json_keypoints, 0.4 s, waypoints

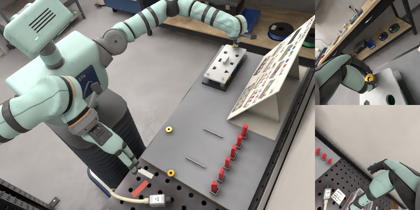R 525 -110 367, 0 0 -100, 100 0 0, 81, tips 13 -10 103, 18 89 104, 3 89 105. L 402 675 83, -1 0 -100, 44 -90 -1, 18, tips 13 -24 104, 18 -54 105, 3 -56 105. Base. Camera 823 -190 866, -51 38 -78, 75 64 -18
{"right": {"points": [524.8, -110.0, 486.9, 474.6, -110.3, 366.9, 575.2, -110.2, 367.0], "thumb": [12.6, -10.3, 103.3], "index": [17.8, 89.0, 104.3], "middle": [3.4, 89.5, 105.3]}, "left": {"points": [403.2, 675.1, 202.9, 410.3, 658.3, 82.8, 393.5, 692.5, 83.1], "thumb": [12.6, -24.3, 104.2], "index": [18.1, -53.9, 104.9], "middle": [3.1, -56.0, 105.3]}, "base": [0.0, 0.0, 0.000]}

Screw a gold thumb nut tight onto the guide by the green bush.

{"right": {"points": [524.8, -109.9, 486.9, 474.7, -110.1, 366.8, 575.3, -110.0, 367.0]}, "left": {"points": [399.8, 672.7, 202.3, 400.6, 661.9, 82.2, 399.6, 684.9, 82.3], "thumb": [13.7, -37.4, 100.2], "index": [17.1, -46.5, 102.6], "middle": [3.5, -49.0, 102.4]}, "base": [0.1, 0.0, 0.000]}
